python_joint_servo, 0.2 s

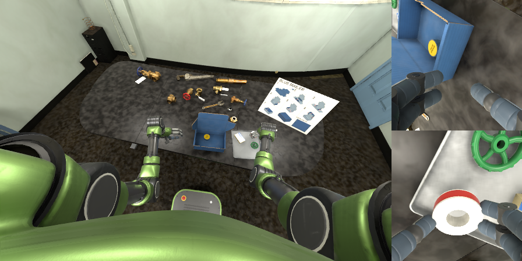R joints 18 19 62 -14 -41 -136, 643 -388 804, 20 17 -97, -66 75 0, 45, tips 0 -31 145, 12 32 147, -12 30 146. L joints 9 2 96 6 -96 -79, 513 180 877, 25 -68 -69, -24 65 -72, 30, tips 0 24 146, 12 -23 147, -12 -24 147. Torso joints 706. Base. Camera 101 8 1695, 50 6 -87, 13 -99 0
right.servo_j([0.311, 0.338, 1.090, -0.248, -0.712, -2.377])
right.gripper.move(0.045)
right.move_thumb(0.000, -0.031, 0.145)
right.move_index(0.012, 0.032, 0.147)
right.move_middle(-0.012, 0.030, 0.146)
left.servo_j([0.163, 0.038, 1.668, 0.104, -1.680, -1.371])
left.gripper.move(0.030)
left.move_thumb(0.000, 0.024, 0.146)
left.move_index(0.012, -0.023, 0.147)
left.move_middle(-0.012, -0.024, 0.147)
torso.move(0.706)
base.move(0.000, 0.000, 0.000)

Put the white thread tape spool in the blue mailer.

right.servo_j([0.269, 0.252, 1.345, -0.315, -0.919, -2.274])
right.gripper.move(0.031)
right.move_thumb(0.000, -0.020, 0.143)
right.move_index(0.012, 0.022, 0.145)
right.move_middle(-0.012, 0.022, 0.145)
